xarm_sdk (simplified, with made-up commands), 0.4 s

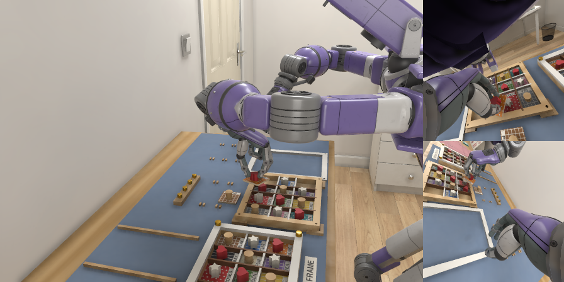R 453 -134 105, 0 0 -100, 64 77 0, 27, tips 15 26 125, 24 68 126, 6 68 126, -10 40 66. L 454 187 93, -3 11 -99, 97 22 -1, 15, tips 15 -31 124, 24 -61 126, 7 -61 125, -10 -43 56. Base. Camera 289 1052 531, 29 -89 -37, -96 -29 -5
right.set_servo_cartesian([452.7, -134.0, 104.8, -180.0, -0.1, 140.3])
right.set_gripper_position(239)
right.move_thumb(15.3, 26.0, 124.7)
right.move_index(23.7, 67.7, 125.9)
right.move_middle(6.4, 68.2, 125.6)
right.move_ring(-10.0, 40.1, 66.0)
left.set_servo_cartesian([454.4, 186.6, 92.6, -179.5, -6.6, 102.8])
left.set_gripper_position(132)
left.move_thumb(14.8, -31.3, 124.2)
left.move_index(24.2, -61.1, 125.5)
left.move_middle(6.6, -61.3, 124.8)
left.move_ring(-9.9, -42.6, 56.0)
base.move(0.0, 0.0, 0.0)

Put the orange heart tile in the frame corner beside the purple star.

right.set_servo_cartesian([452.7, -134.1, 105.2, -180.1, -0.1, 140.3])
right.set_gripper_position(241)
right.move_thumb(15.3, 26.1, 124.7)
right.move_middle(6.4, 68.3, 125.5)
right.move_ring(-10.0, 40.4, 65.6)
left.set_servo_cartesian([375.9, 131.3, 92.7, -179.1, -8.5, 62.3])
left.set_gripper_position(3)
left.move_thumb(16.5, -44.9, 120.3)
left.move_index(22.7, -53.3, 123.1)
left.move_middle(6.2, -55.4, 122.6)
left.move_ring(-9.9, -42.7, 55.9)
base.move(0.0, -0.2, 0.0)
